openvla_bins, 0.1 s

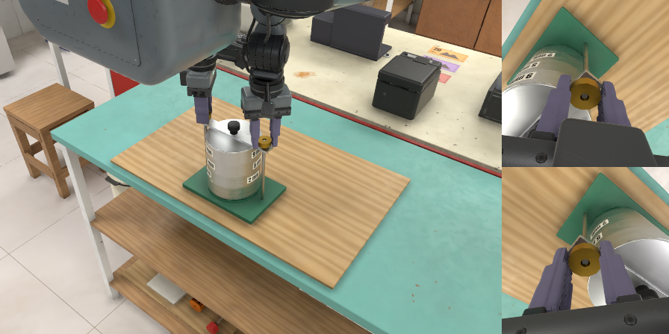R 29 -59 986, -1 77 64, -98 11 -15, 31. L -108 -125 1063, -1 77 64, 10 -64 76, 31. Base. Camera 791, 1 -77 -64

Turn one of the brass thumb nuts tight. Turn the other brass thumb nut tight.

128 128 128 128 132 130 125 128 128 128 128 131 131 125 128 128 128
